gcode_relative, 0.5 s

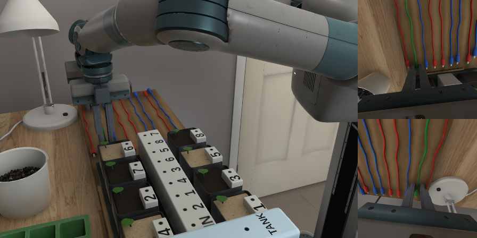R 746 -141 52, 11 -34 -93, 95 30 0, 19. L 657 133 71, -2 5 -100, -95 -30 0, 12. Base. Camera 499 879 520, -3 -89 -46, -100 3 -1

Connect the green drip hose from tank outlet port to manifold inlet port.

T1 G91 G1 X5.4 Y-16.5 Z1.9 A-6.7 B-2.1 C0.0 S19.2
T2 G91 G1 X0.0 Y0.0 Z0.0 A0.0 B0.0 C0.0 S0.0
